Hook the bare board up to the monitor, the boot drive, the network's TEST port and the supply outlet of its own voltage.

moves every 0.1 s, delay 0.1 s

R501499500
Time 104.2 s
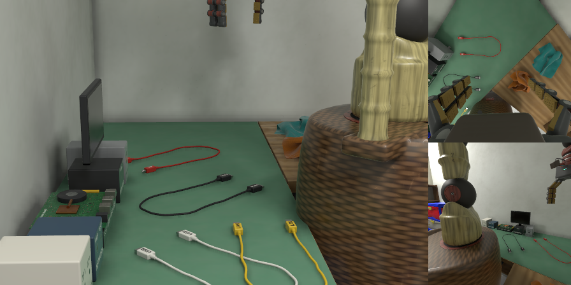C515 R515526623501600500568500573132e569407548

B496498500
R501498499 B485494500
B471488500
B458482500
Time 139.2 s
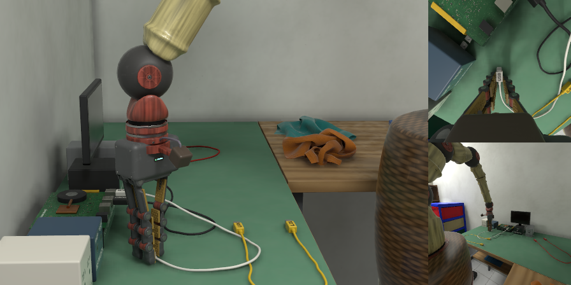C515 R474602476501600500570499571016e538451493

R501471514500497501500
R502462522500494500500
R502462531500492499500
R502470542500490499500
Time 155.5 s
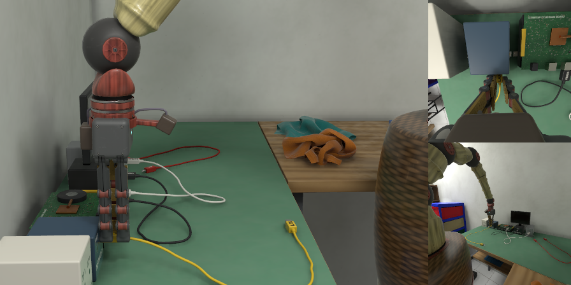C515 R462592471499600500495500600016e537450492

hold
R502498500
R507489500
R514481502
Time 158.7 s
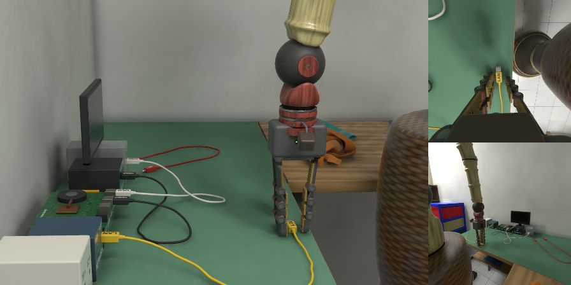C515 R535602502500600501600500509028e564432506

hold
hold
Re489498500
Re489498500
hold
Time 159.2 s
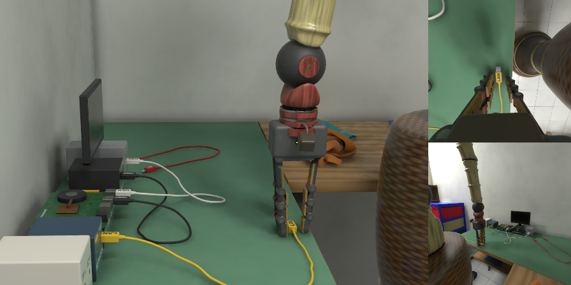C515 R535602502500600501600500509028e563432506

hold
hold
R501498500500500500472
hold
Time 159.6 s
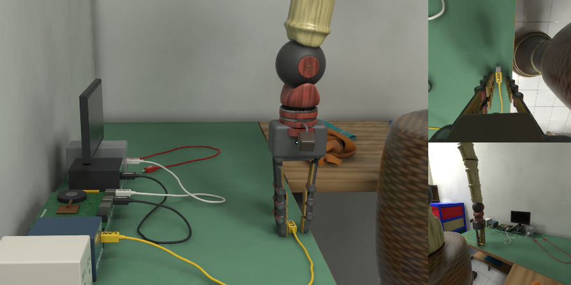C515 R535602502500600501600500509028e562432506

hold
hold
hold
hold
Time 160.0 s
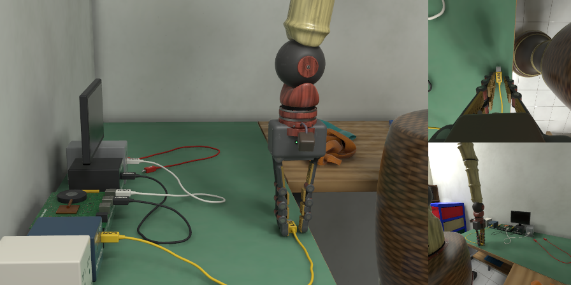C515 R535602502500600501600500509019e562432506

hold
hold
hold
hold
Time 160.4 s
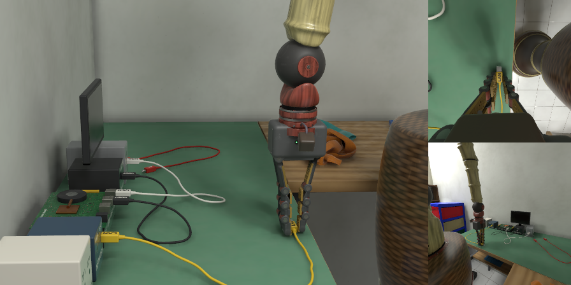C515 R535602502500600501600500509014e562432506

R500493500
R498484500500498501500
R493473501500493501500
R487464501500485500500
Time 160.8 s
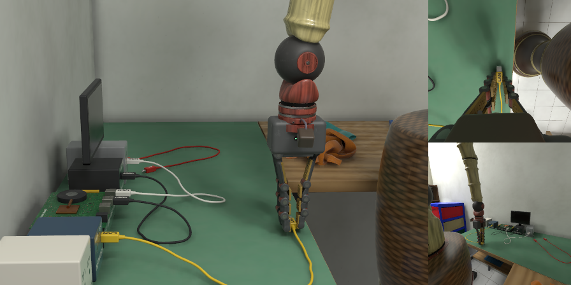C515 R534599502500600501600500510014e565430507

R477463500500477499500
R466470500500471499500
R455481501500465500500
R447491501500459500500
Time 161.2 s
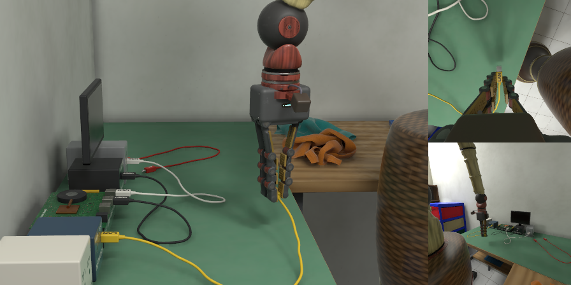C515 R525585502500600500592500540013e571422509

R443497501500455500500
R442498501500454501500
R443499501500455501500
R442500500500458502500
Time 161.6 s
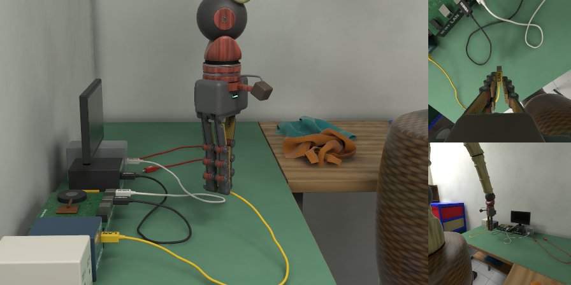C515 R500584503501600500550500587013e559428509

R445506500500465502500
R451512499500474501500
R462515499500484501500
R474513499
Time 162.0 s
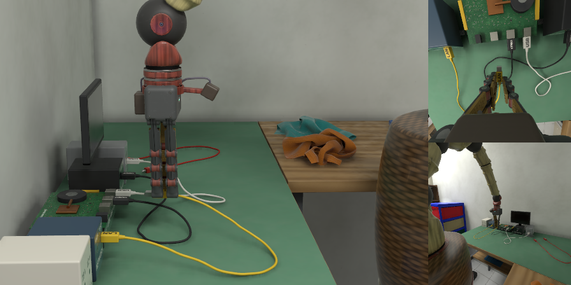C515 R476587503501600500500500600013e545438509

R485508500
R493503500
R497501500500500501500
hold
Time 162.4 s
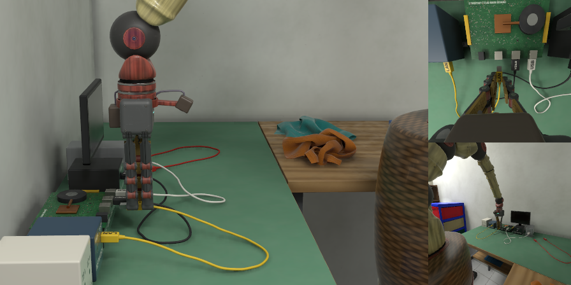C515 R467591503501600500495500600013e539444509

R499499500
hold
hold
hold
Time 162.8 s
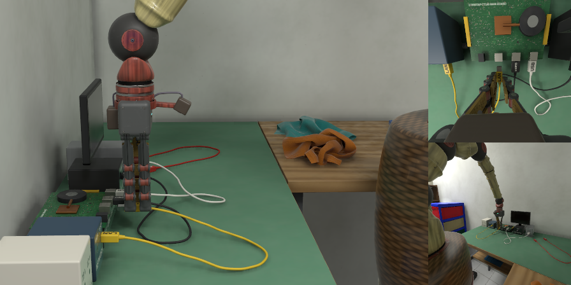C515 R467592503500600500494500600013e538445509

R499499499500500501500
R497499499
R495499499
R495498500
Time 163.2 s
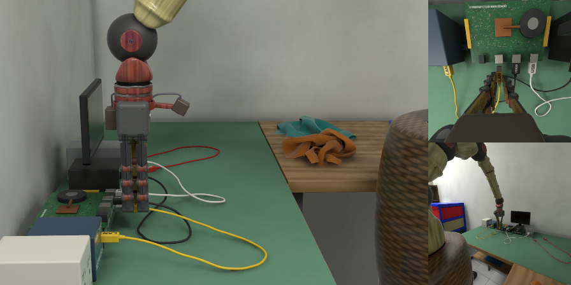C515 R465592502500600500494500600013e538446509

R495498500
R494498500500500501500
R492498500
R489497499
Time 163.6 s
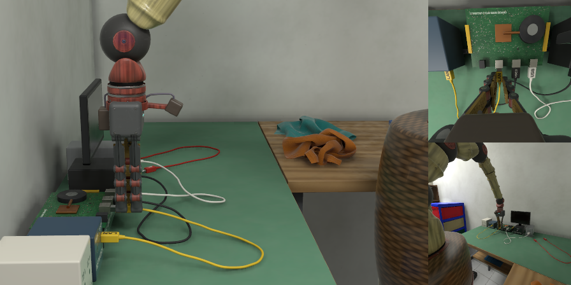C515 R463592502499600500494500600013e536447509

R487497499
R485497499
hold
hold
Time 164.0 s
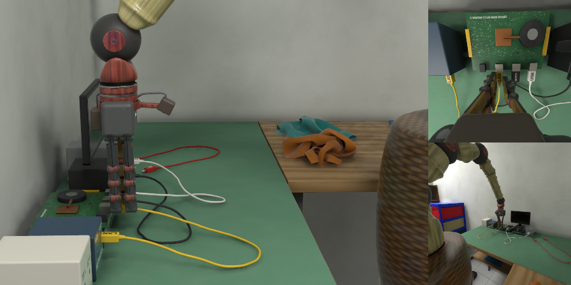C515 R461592502502600500494500600013e534449509

R494497500
R498497500
R501497500
R503497500
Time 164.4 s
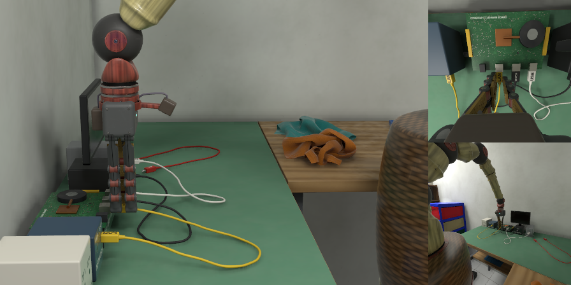C515 R461592502501600500494500600013e534449509

hold
hold
hold
hold
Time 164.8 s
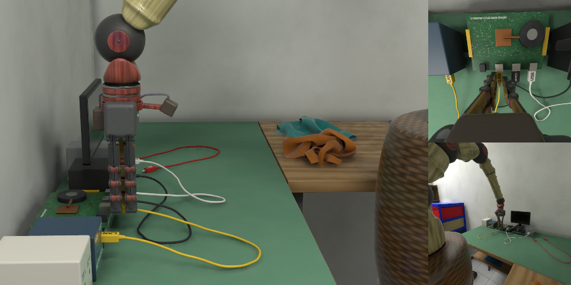C515 R461592502499600500494500600013e535448509

R503497500500500500511
hold
hold
hold
R502497500
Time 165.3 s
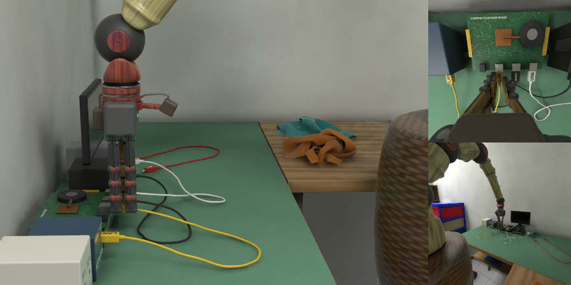C515 R461592502500600500494500600015e536448509

hold
R503494500
R509486501
R514479504
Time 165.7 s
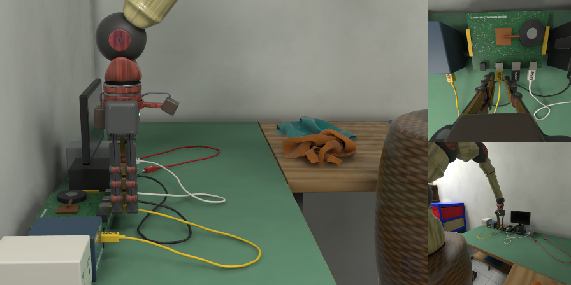C515 R461591502500600500494500600025e536447509

R515479510
R511484521500499500500
R505491534500496500500
R502497546500493500500
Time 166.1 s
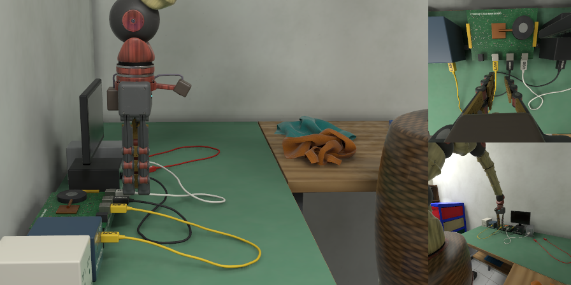C515 R466584507499600500494500600025e542440511

R501499554501490500500
R501498559501487500500
R501497560501486500500
R501498560501485500500
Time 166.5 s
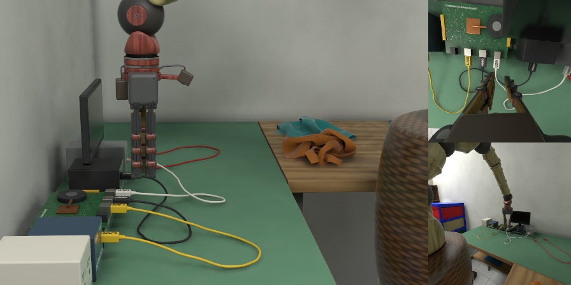C515 R466584529499600499480500598025e542440523

R501498560501484500500
R501498560501484500500
R500498560501484500500
R501498560501485500500
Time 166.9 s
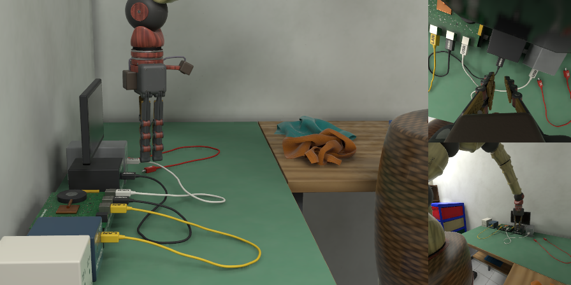C515 R467583555499600499458501591025e542442536

R501498560501486500500
R500503556501487500500
R498509550501489500500
R498513538502492500500
